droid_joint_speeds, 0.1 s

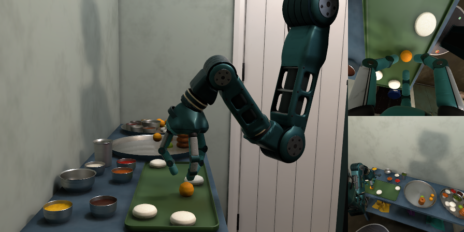R joints -31 6 134 -27 -106 -154, 376 125 68, 1 0 -100, -98 18 -1, 41, tips 0 -28 152, 25 14 153, -25 14 153. Torso joints 602. Base. Camera 343 953 323, 8 -99 -15, -100 -8 1

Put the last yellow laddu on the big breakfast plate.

[0.02, -0.07, -0.06, 0.03, 0.12, 0.05, 0.72, 0.000, -0.020, 0.005, 0.010, 0.004, 0.000, -0.010, 0.004, 0.000, -0.001, 0.000, 0.000, 0.00]
